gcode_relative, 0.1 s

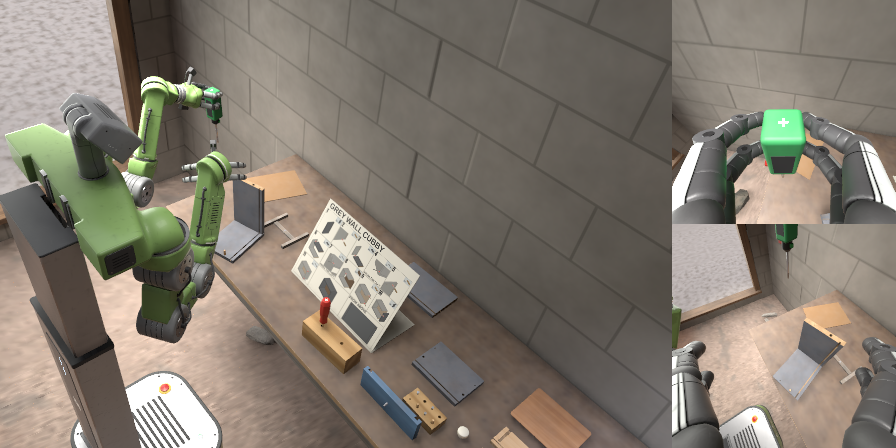R 434 141 1171, 39 66 -64, 86 -51 0, 126, tips 19 -90 137, 18 90 136, -18 90 136, -18 -90 136. L 605 411 1250, 89 15 -43, 17 -99 0, 35, tips 19 24 146, 18 -27 145, -18 -26 145, -18 25 146. Base. Camera -325 -1154 2340, 53 52 -67, 75 -66 8

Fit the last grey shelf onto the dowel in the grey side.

T1 G91 G1 X-0.3 Y1.0 Z0.0
T2 G91 G1 X-0.3 Y1.1 Z-0.2 A0.0 B0.0 C0.0 S20.0
M100 (base) 2.1 -5.2 0.0
